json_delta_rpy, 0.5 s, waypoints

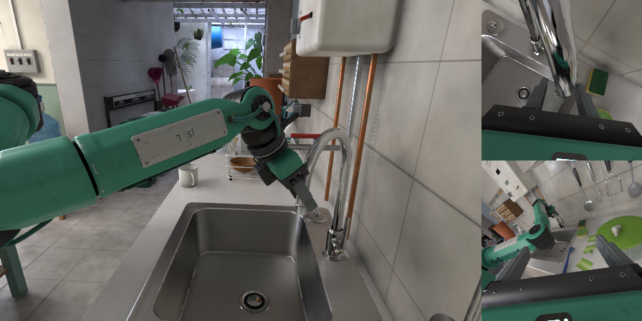R 566 -112 1336, 12 98 -16, 92 -17 -36, 110. L 547 640 1147, 25 51 -82, 90 -43 0, 46. Camera 833 220 1388, -71 63 -32, 66 75 1

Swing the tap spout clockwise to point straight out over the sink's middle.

{"right": {"position": {"x": -0.3, "y": -0.5, "z": 0.0}, "rotation": {"roll": 0.0, "pitch": -0.1, "yaw": 0.0}}, "left": {"position": {"x": 1.0, "y": 1.4, "z": -0.9}, "rotation": {"roll": 0.1, "pitch": -0.2, "yaw": -0.1}, "grip": 0.06}}
